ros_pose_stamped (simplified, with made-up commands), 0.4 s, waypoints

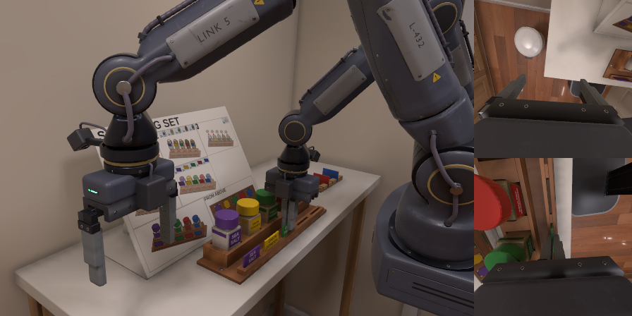R 355 107 44, 0 0 -100, -100 5 0, 3. L 398 516 157, 0 0 -100, 0 -100 0, 110. Base. Camera 59 808 427, 51 -81 -29, -84 -54 3
right_pose: {position: {x: 0.3550, y: 0.1072, z: 0.0440}, orientation: {x: 0.689, y: -0.725, z: 0.000, w: 0.002}}
right_gripper: {position: 0.0029}
left_pose: {position: {x: 0.3980, y: 0.5155, z: 0.1574}, orientation: {x: 1.000, y: 0.000, z: -0.001, w: 0.000}}
left_gripper: {position: 0.1100}
base: {forward: 0.0000, left: 0.0000, turn_left: 0.000}

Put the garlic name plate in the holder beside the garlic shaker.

right_pose: {position: {x: 0.3559, y: 0.1068, z: 0.0416}, orientation: {x: 0.689, y: -0.725, z: 0.000, w: 0.001}}
right_gripper: {position: 0.0000}
left_pose: {position: {x: 0.3979, y: 0.5157, z: 0.1573}, orientation: {x: 1.000, y: 0.000, z: -0.001, w: 0.000}}
base: {forward: 0.0002, left: -0.0001, turn_left: 0.000}
